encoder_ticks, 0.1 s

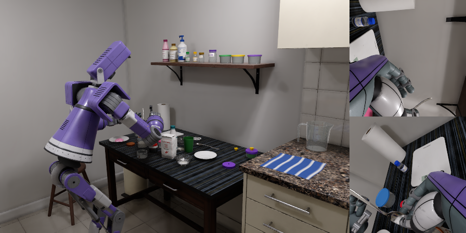R joints 67 14 -52 90 56 -47 80, 524 158 171, -24 91 -34, 91 9 -40, 0, tips 15 40 125, 24 55 125, 6 53 125, -10 43 56. L joints 24 45 -5 94 152 -34 17, 523 249 234, 27 -86 43, -92 -10 37, 28, tips 15 -25 124, 23 -68 126, 6 -68 125, -10 -40 66. Torso joints 425. Base. Camera -665 -1526 710, 64 73 -23, 75 -67 -2
2811,2209,1457,3068,2687,1513,2955,0,15,40,125,24,55,125,6,53,125,-10,43,56,2316,2564,1989,3122,3780,1662,2246,28,15,-25,124,23,-68,126,6,-68,125,-10,-40,66,425,0,0,2048

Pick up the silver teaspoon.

2810,2210,1458,3069,2686,1513,2956,0,14,55,119,22,48,123,5,46,121,-10,42,56,2323,2574,1979,3127,3779,1672,2259,28,15,-25,124,23,-68,126,6,-68,125,-10,-40,67,425,0,0,2048
